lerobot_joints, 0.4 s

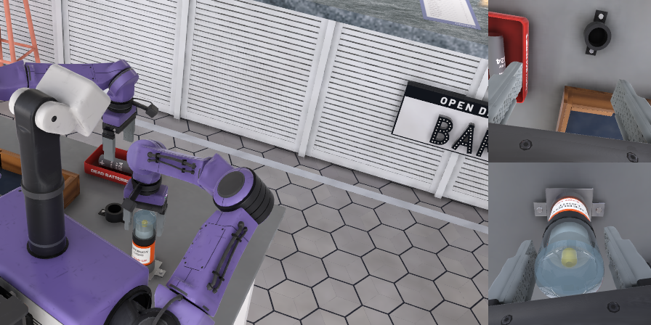R joints 123 0 66 92 -32 -81 75, 405 89 964, -1 0 -100, -44 90 0, 70. L joints 131 49 49 88 85 101 -77, 545 311 1027, 0 0 -100, -96 -27 0, 94. Torso joints 717. Base. Camera -431 -626 1955, 72 40 -57, 56 -82 13
{"right_j1.pos": 122.8, "right_j2.pos": -0.3, "right_j3.pos": 66.1, "right_j4.pos": 92.3, "right_j5.pos": -31.9, "right_j6.pos": -81.2, "right_j7.pos": 75.4, "right_grip.pos": 74, "left_j1.pos": 131.4, "left_j2.pos": 48.7, "left_j3.pos": 49.5, "left_j4.pos": 88.5, "left_j5.pos": 84.7, "left_j6.pos": 101.5, "left_j7.pos": -77.1, "left_grip.pos": 100, "t1.pos": 716.7, "forward.pos": 0.0, "left.pos": 0.0, "turn_left.pos": 0.0}

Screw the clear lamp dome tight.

{"right_j1.pos": 110.7, "right_j2.pos": 3.4, "right_j3.pos": 77.1, "right_j4.pos": 92.0, "right_j5.pos": -40.8, "right_j6.pos": -94.2, "right_j7.pos": 24.2, "right_grip.pos": 74, "left_j1.pos": 131.3, "left_j2.pos": 48.7, "left_j3.pos": 49.4, "left_j4.pos": 88.5, "left_j5.pos": 84.6, "left_j6.pos": 101.4, "left_j7.pos": -77.1, "left_grip.pos": 100, "t1.pos": 717.3, "forward.pos": 0.0, "left.pos": 0.0, "turn_left.pos": 0.0}
